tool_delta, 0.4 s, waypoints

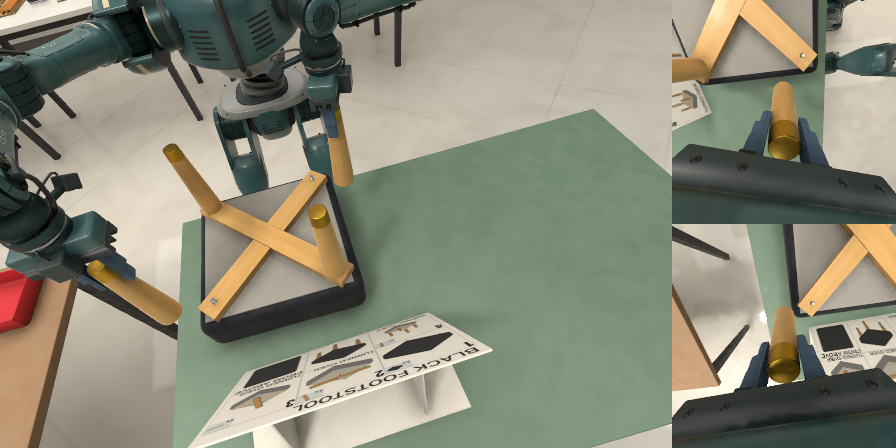R -416 428 232, 1 100 0, 95 0 31, 34. L -66 430 541, 0 100 0, 11 0 99, 34. Base. Camera 752, -12 81 57, 99 14 0

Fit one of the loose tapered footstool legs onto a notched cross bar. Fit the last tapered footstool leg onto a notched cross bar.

R503532500500500500466 L535511500500500500466
